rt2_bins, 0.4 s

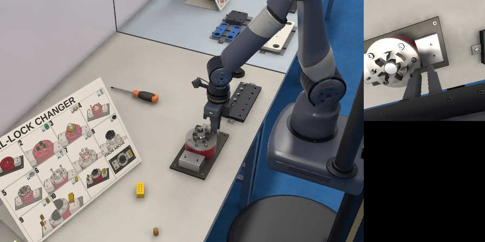R 344 146 77, 1 -1 -100, -1 -100 1, 14. Base. Camera 4 1190 1069, 30 -69 -66, -91 -40 0

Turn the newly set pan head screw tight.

0 141 126 128 128 128 128 219 128 128 128
